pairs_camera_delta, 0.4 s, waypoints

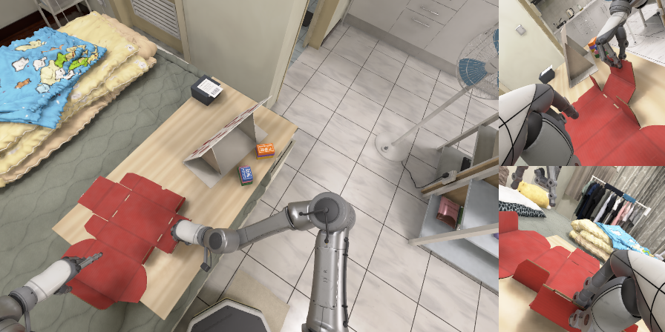R -260 268 872, -40 39 83, -84 -52 -16, 0, tips 17 41 134, 26 54 136, 6 54 135, -12 54 131. L -515 334 731, -3 31 95, -55 79 -28, 74, tips 9 10 133, 16 -112 134, 7 -47 80, -11 -44 71. Base. Camera 1140, 11 -42 -90

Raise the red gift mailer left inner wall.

R: position x=+10 y=-7 z=+4 rotation rx=+0.3 ry=-1.4 rz=-3.2 thumb thumb_x=+5 thumb_y=+37 thumb_z=-20 index index_x=-7 index_y=-22 index_z=-11 middle middle_x=+0 middle_y=-9 middle_z=-5 ring ring_x=+0 ring_y=-5 ring_z=-2 | L: grip=-16 thumb thumb_x=+2 thumb_y=-11 thumb_z=+1 index index_x=+0 index_y=+14 index_z=+1 middle middle_x=+0 middle_y=+0 middle_z=+0 ring ring_x=+0 ring_y=+0 ring_z=+0 | base forward=+0 left=+0 turn_left=+0.0
